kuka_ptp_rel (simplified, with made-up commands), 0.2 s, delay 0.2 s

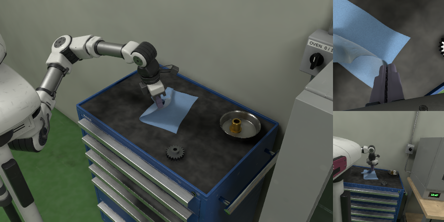R joints -34 108 69 112 76 94 125, 654 -202 111, 19 -10 -98, -46 -89 0, 1. Torso joints 602. Camera -46 -884 903, 56 52 -65, 67 -74 -1

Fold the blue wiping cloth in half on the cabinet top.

PTP_REL {A1 -0.09, A2 0.02, A3 -0.08, A4 -0.01, A5 -0.05, A6 0.06, A7 0.07}
GRIP(0.0)
